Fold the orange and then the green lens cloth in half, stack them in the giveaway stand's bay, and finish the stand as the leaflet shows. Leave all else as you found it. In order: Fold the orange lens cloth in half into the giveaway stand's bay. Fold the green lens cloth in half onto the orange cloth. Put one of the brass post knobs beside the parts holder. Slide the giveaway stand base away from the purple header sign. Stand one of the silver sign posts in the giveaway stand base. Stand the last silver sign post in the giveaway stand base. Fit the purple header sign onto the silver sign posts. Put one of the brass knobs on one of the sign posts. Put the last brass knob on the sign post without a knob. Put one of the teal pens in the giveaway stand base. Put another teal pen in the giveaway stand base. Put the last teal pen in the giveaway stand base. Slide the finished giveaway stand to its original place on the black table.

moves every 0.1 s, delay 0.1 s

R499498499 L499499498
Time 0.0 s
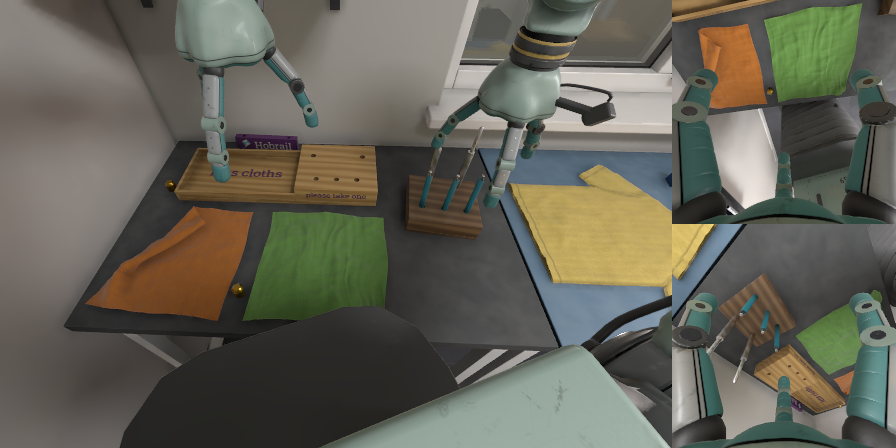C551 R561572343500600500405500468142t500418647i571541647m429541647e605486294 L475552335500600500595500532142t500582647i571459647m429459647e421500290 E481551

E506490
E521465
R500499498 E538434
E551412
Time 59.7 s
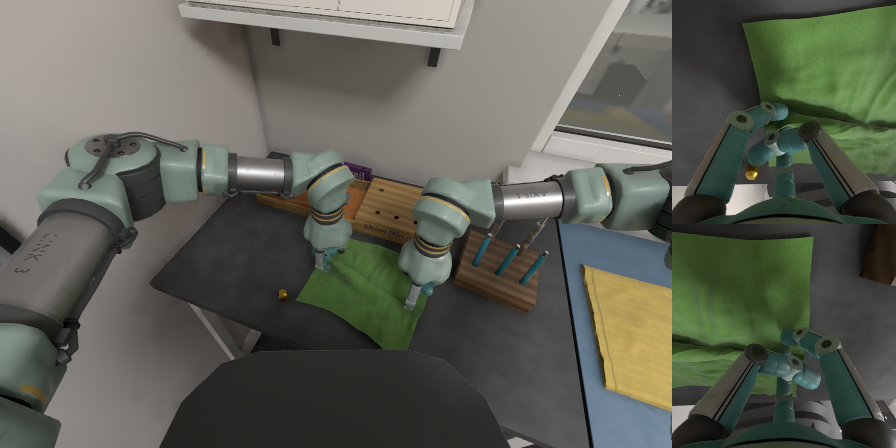C547 R539634329500600500557500418025t500528602i504502645m475514651e603555311 L495634348501600501599499511014t500471602i505499645m490495647e431557324 E499547

hold
Rm518489494 Lt500500499
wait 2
Rm519489493
R502500503
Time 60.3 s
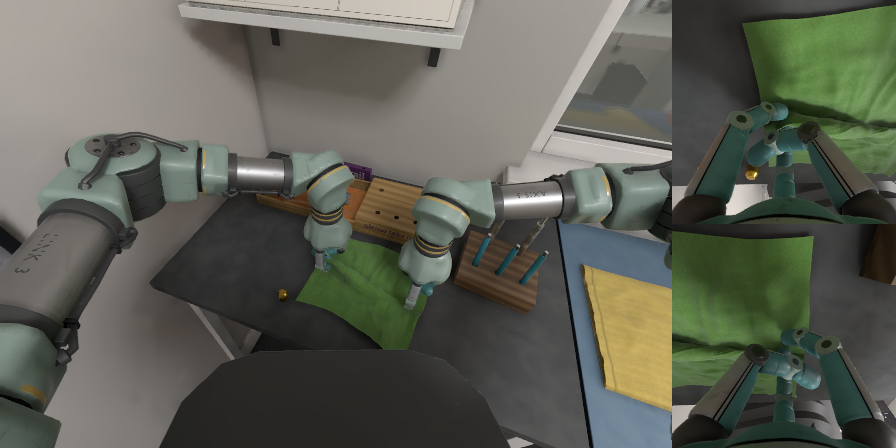C547 R539633329500600500558500418024t500528602i504502645m476514652e603555311 L495634348501600501599499511014t500471601i505499645m490495647e431557324 E499547

R502499503 Lt500500501
hold
Rm519489493
hold
hold
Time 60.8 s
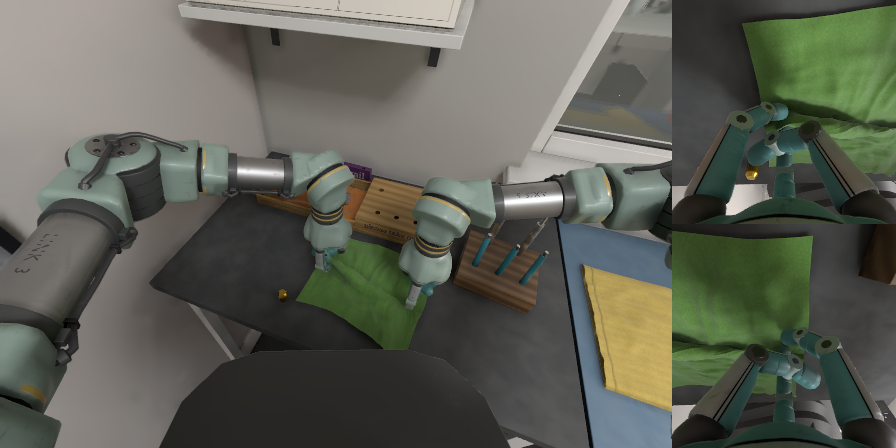C547 R539633329500600500558500418023t500528602i504502645m477514652e604555311 L495634348501600501599499511014t500471602i505499645m490495647e431557324 E499547

Rm519489492 Lt500500499
hold
hold
Rm515491495
Rm519489492
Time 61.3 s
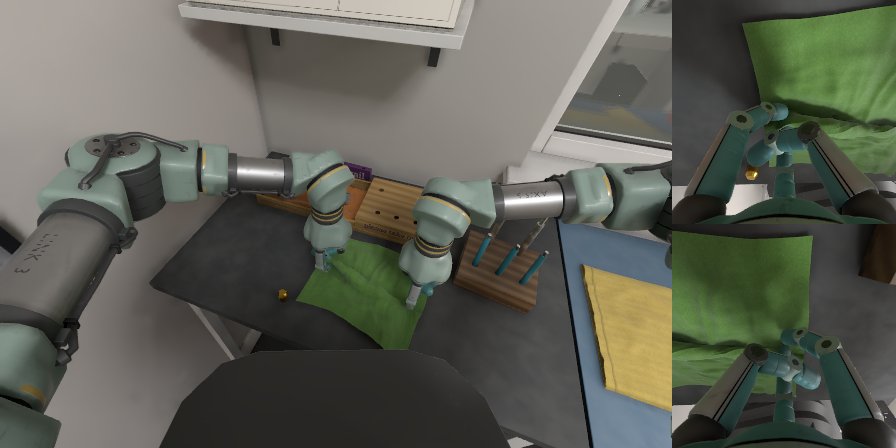C547 R539633329500600500558500418023t500528602i504502645m477513652e604555311 L495634348501600501599499511014t500471601i505499645m490495647e431557324 E499547

Lt500500501
hold
hold
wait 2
Lt500500499
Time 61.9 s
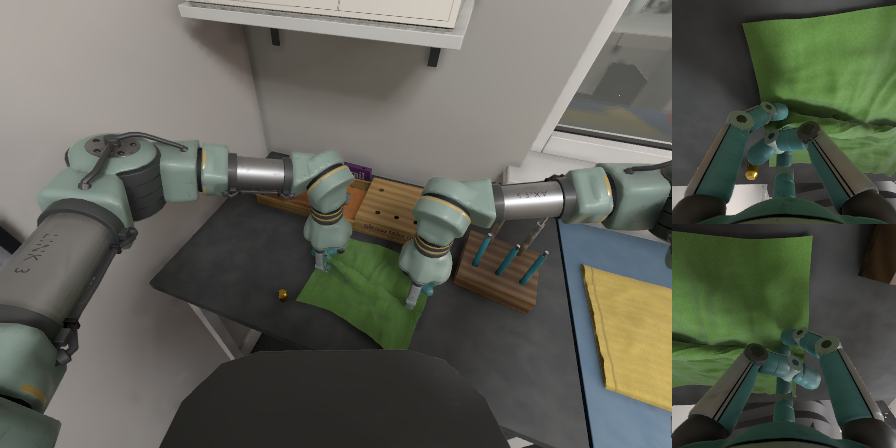C547 R539633329500600500558500418023t500528602i504502645m477513652e604555311 L495634348501600501599499511014t500472602i505499645m490495647e431557324 E499547

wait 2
R501499504
hold
Lt500500501
R501498504
hold
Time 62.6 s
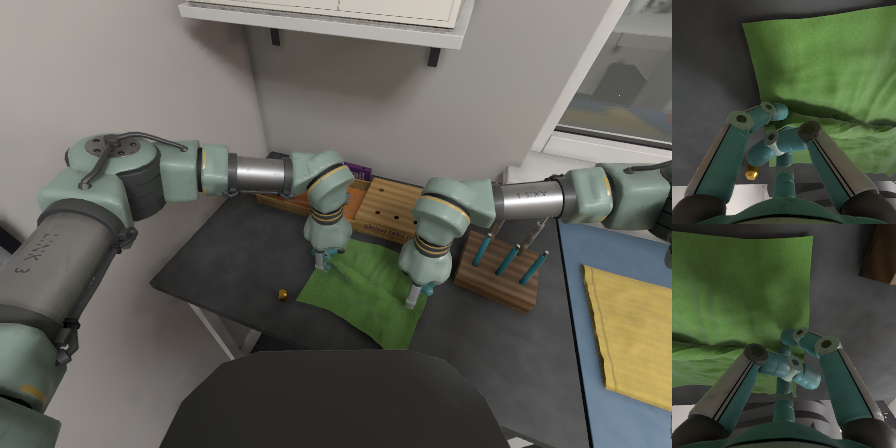C547 R539633329500600500558500418023t500528602i504502645m477514652e603555311 L495634348501600501599499511014t500471602i505499645m490495647e431557324 E499547

hold
hold
Lt500500499
hold
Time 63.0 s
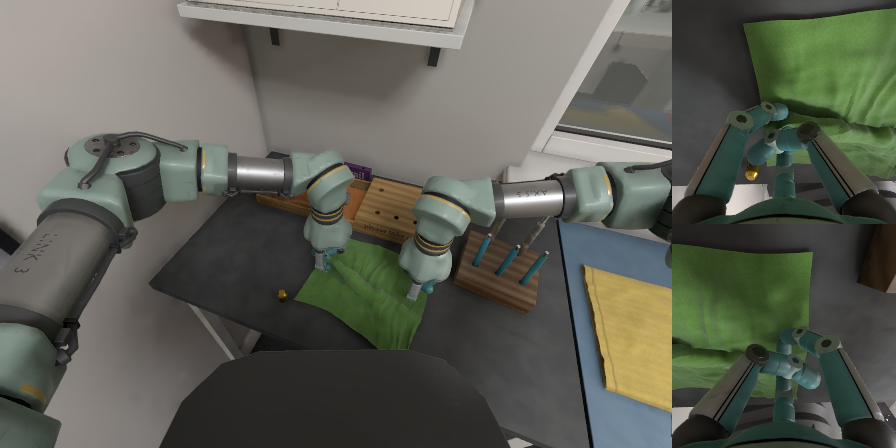C547 R539633330500600501557501418012t500528602i505501645m492504646e603554310 L495634348501600501599499511014t500471602i505499645m490495647e431556323 E499547

Rt500500499
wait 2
R500497499 Lt500500501
R500495499
R500491499t500500501
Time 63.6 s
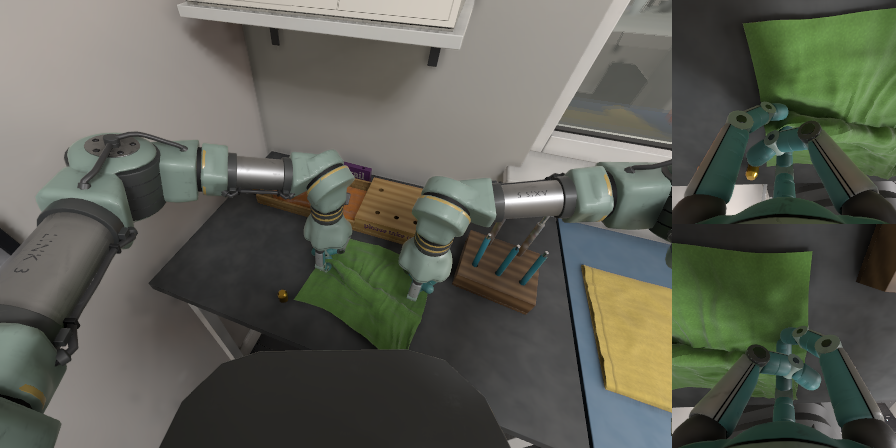C547 R539633330500600501557501418012t500528601i505501645m493504646e603554311 L495634348501600501599499511014t500471602i505499645m490495647e431556323 E499547

R499489499
R499488499
R499490499 Lt500500499
Rt500500498
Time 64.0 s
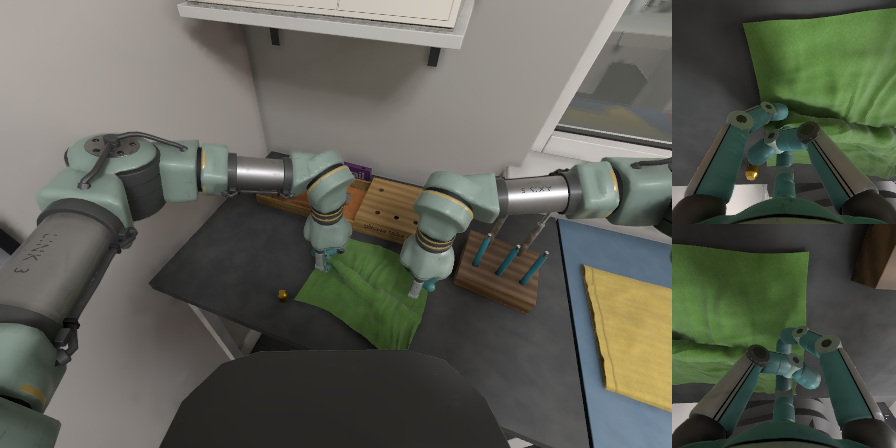C547 R539630330500600501557501418012t500528602i505501645m493504646e604553310 L495634348501600501599499511014t500471602i505499645m490495647e431556323 E499547

hold
hold
hold
Rt500500501 Lt500500501
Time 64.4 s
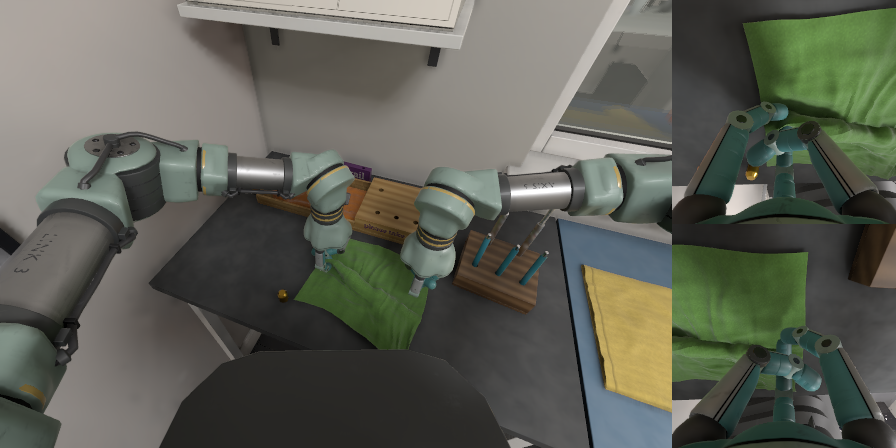C547 R539629330500600501557501418012t500528600i505501645m493504646e604552310 L495634348501600501599499511014t500471601i505499645m490495647e431556323 E499547

hold
Rt500500502i502503502m491505499
Rm490506500
Rm480512507
Rm480512506 Lt500500499
Rt500500498m479512504 Lt500501498
